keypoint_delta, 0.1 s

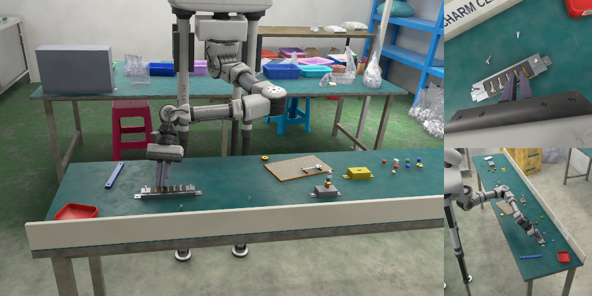R -169 613 975, -6 78 -63, -100 0 9, 9. Base. Camera 1502, 2 44 90, 100 -4 0

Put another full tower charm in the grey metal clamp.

R501502499512500500487500502 B500500500
